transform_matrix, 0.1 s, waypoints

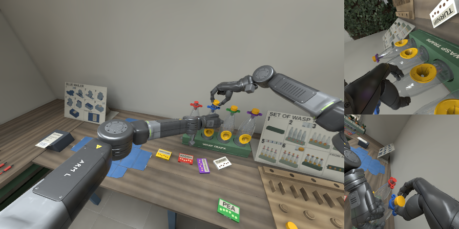R 633 -234 326, 17 21 -96, 61 75 27, 24, tips 15 27 124, 23 65 125, 6 66 125, -10 43 55, -22 42 51. L 631 -228 204, 89 -24 -38, 27 96 0, 53, tips 15 -12 124, 24 -81 125, 7 -79 125, -10 -43 56, -22 -42 51. Base. Head 0 36. Camera 84 -3 648, 81 0 -59, 0 -100 0
right matrix: -0.775 0.608 0.173 0.633 0.632 0.746 0.209 -0.234 -0.002 0.271 -0.963 0.326; gripper: 0.024; thumb: 0.015 0.027 0.124; index: 0.023 0.065 0.125; middle: 0.006 0.066 0.125; ring: -0.010 0.043 0.055; little: -0.022 0.042 0.051
left matrix: -0.362 0.266 0.893 0.631 0.104 0.964 -0.245 -0.228 -0.926 0.004 -0.377 0.204; gripper: 0.053; thumb: 0.015 -0.012 0.124; index: 0.024 -0.081 0.125; middle: 0.007 -0.079 0.125; ring: -0.010 -0.043 0.056; little: -0.022 -0.042 0.051
base: 0.000 0.000 0.000
head: 0.002 0.627

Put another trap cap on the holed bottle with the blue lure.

right matrix: -0.775 0.614 0.149 0.636 0.632 0.752 0.188 -0.230 0.004 0.240 -0.971 0.322; gripper: 0.010; thumb: 0.015 0.036 0.122; index: 0.023 0.063 0.124; middle: 0.006 0.061 0.123; little: -0.021 0.041 0.052
left matrix: -0.364 0.256 0.895 0.631 0.095 0.967 -0.238 -0.228 -0.927 -0.001 -0.376 0.205; gripper: 0.038; thumb: 0.018 -0.043 0.117; index: 0.022 -0.063 0.122; middle: 0.006 -0.063 0.121
base: 0.000 -0.001 0.000
head: 0.004 0.629
